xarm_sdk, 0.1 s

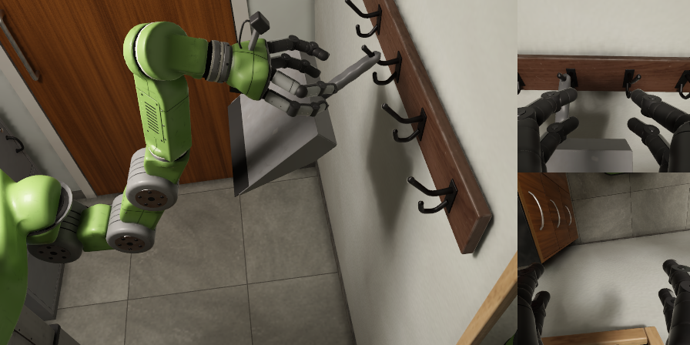R 676 -260 1200, 0 0 -100, 11 99 0, 126, tips 18 -74 147, 18 74 147, -18 74 147, -18 -74 147. L 657 172 1715, 92 0 -38, 0 -100 -1, 58, tips 18 37 147, 18 -37 147, -18 -37 147, -18 37 147. Camera 560 -408 2248, -2 61 -79, 99 -9 -10
right.set_servo_cartesian([675.7, -259.7, 1199.7, 179.7, -0.1, 174.0])
right.set_gripper_position(850)
right.move_thumb(18.4, -73.8, 146.7)
right.move_index(18.4, 73.6, 146.7)
right.move_middle(-18.4, 73.7, 146.7)
right.move_ring(-18.4, -73.7, 146.7)
left.set_servo_cartesian([656.6, 171.8, 1714.9, -178.9, -67.6, -1.3])
left.set_gripper_position(393)
left.move_thumb(18.4, 37.3, 146.9)
left.move_index(18.4, -37.0, 146.7)
left.move_middle(-18.4, -37.0, 146.7)
left.move_ring(-18.4, 36.8, 146.6)

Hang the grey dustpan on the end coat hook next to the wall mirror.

right.set_servo_cartesian([675.7, -259.9, 1199.8, 179.8, -0.1, 174.0])
left.set_servo_cartesian([671.7, 217.2, 1703.4, -178.4, -67.5, -1.7])
left.set_gripper_position(394)
left.move_thumb(18.4, 37.2, 146.9)
left.move_index(18.4, -36.5, 146.9)
left.move_middle(-18.4, -36.5, 146.9)
left.move_ring(-18.4, 36.7, 146.9)
